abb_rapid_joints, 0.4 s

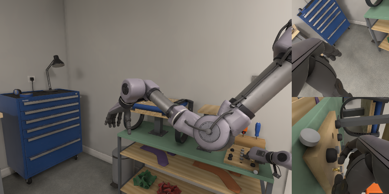R joints -32 3 75 -131 -31 97, 270 -299 730, 35 -68 -65, 94 27 23, 12, tips 16 28 108, 22 65 110, 5 44 74, -11 40 66, -27 38 59. L joints 24 24 90 24 -77 0, 592 425 997, 0 0 -100, -100 0 0, 96, tips 15 12 123, 26 -105 124, 5 -106 125, -16 -106 122, -40 -102 103. Torso joints 543. Base. Camera -12 780 1263, 77 -62 -17, -63 -78 2
T_ROB_R: MoveAbsJ [-32.2,3.4,75.2,-131.4,-31.0,97.3], vmax, fine, tool0;
T_ROB_R: g_MoveTo 11.5;
T_ROB_R: Set_thumb [15.7,27.6,108.4];
T_ROB_R: Set_index [22.5,64.7,109.9];
T_ROB_R: Set_middle [5.0,43.6,74.2];
T_ROB_R: Set_ring [-11.3,40.0,66.0];
T_ROB_R: Set_little [-27.1,37.8,59.4];
T_ROB_L: MoveAbsJ [23.8,24.4,90.2,24.4,-76.9,0.2], vmax, fine, tool0;
T_ROB_L: g_MoveTo 96.0;
T_ROB_L: Set_thumb [15.0,12.0,123.1];
T_ROB_L: Set_index [25.9,-105.4,124.4];
T_ROB_L: Set_middle [5.0,-106.2,125.3];
T_ROB_L: Set_ring [-16.1,-106.4,121.7];
T_ROB_L: Set_little [-39.7,-102.0,103.2];
Set_torso [543.5];
Set_base [0.0,0.0,0.0];

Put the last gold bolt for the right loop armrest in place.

T_ROB_R: MoveAbsJ [-34.3,5.5,82.4,-106.0,-15.0,83.8], vmax, fine, tool0;
T_ROB_R: g_MoveTo 11.6;
T_ROB_R: Set_thumb [15.7,27.9,108.4];
T_ROB_R: Set_index [22.2,64.8,109.8];
T_ROB_R: Set_middle [5.0,43.6,74.3];
T_ROB_R: Set_ring [-11.3,40.0,65.6];
T_ROB_R: Set_little [-27.3,37.8,58.8];
